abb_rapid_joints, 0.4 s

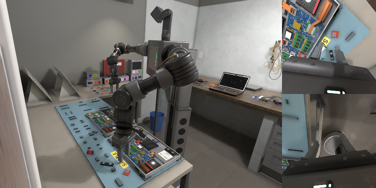R joints 91 53 -117 124 -67 -14 22, 389 -340 97, 0 0 -100, -68 -73 0, 70. L joints 93 73 -122 99 -61 -3 -109, 400 544 76, 0 0 -100, 69 72 0, 40. Torso joints 820. Base. Camera 475 1142 570, -21 -92 -32, -98 21 5
T_ROB_R: MoveAbsJ [90.8,52.7,-117.2,124.4,-67.2,-14.2,21.6], vmax, fine, tool0;
T_ROB_R: g_MoveTo 69.7;
T_ROB_L: MoveAbsJ [92.8,72.8,-121.8,99.0,-60.9,-3.4,-108.6], vmax, fine, tool0;
T_ROB_L: g_MoveTo 40.5;
Set_torso [820.5];
Set_base [0.0,0.0,0.0];

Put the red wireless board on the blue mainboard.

T_ROB_R: MoveAbsJ [90.8,52.7,-117.2,124.4,-67.2,-14.3,21.6], vmax, fine, tool0;
T_ROB_L: MoveAbsJ [89.5,73.0,-121.6,92.5,-57.6,-1.6,-105.9], vmax, fine, tool0;
T_ROB_L: g_MoveTo 41.0;
